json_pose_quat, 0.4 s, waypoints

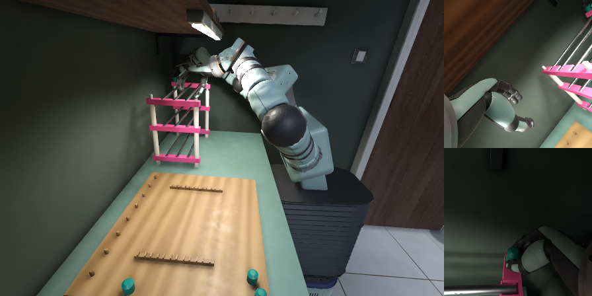R 734 -372 350, 26 49 -83, 91 -42 4, 20, tips 13 23 105, 18 57 107, 3 55 104. L 540 170 383, 42 -7 -90, -89 16 -43, 40, tips 13 -11 105, 17 -64 105, 4 -65 106. Base. Camera 391 875 512, 4 -90 -42, -100 -6 4
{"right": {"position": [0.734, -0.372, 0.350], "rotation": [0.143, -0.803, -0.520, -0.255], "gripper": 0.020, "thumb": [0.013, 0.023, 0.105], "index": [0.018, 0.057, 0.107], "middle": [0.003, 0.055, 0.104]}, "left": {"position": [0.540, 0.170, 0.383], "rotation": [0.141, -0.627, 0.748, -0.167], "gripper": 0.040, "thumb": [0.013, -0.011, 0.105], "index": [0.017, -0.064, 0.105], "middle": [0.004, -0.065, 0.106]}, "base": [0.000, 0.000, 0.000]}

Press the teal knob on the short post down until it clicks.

{"right": {"position": [0.737, -0.372, 0.339], "rotation": [0.147, -0.805, -0.518, -0.249], "thumb": [0.012, 0.022, 0.105], "index": [0.018, 0.058, 0.107]}, "left": {"position": [0.542, 0.170, 0.383], "rotation": [0.140, -0.627, 0.748, -0.167], "gripper": 0.041, "thumb": [0.013, -0.011, 0.104], "index": [0.018, -0.065, 0.106], "middle": [0.004, -0.065, 0.105]}}
